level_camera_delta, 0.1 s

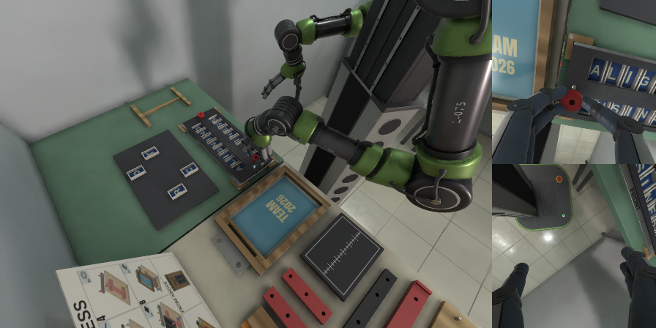R 166 578 766, -21 98 -4, -96 -22 -19, 126, tips 0 -75 146, 12 74 147, -12 74 147. L 53 598 464, 0 100 0, -74 0 67, 18, tips 0 18 145, 12 -18 146, -12 -16 146. Base. Camera 1534, 3 81 59, 100 -4 0

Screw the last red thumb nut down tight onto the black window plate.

R500500500t500500500i500500500m500500500 L499503501500500500485t500493498i500510497m500502499 B500500500
